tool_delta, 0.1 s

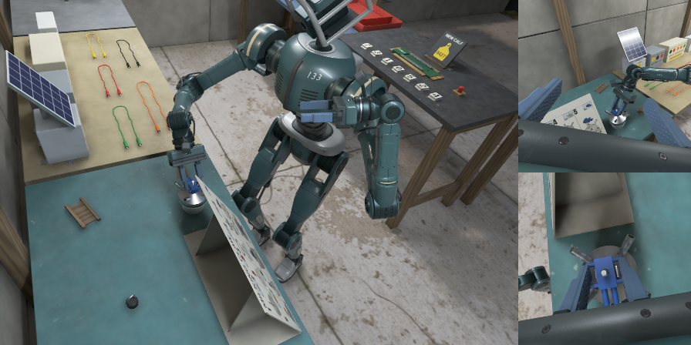R -110 869 808, 26 83 -48, -88 0 -48, 37. L 180 517 763, -98 21 6, 13 33 93, 110. Base. Camera 983, 8 70 71, 99 -12 0

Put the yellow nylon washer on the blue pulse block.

R505501486 L500500500 B500500500
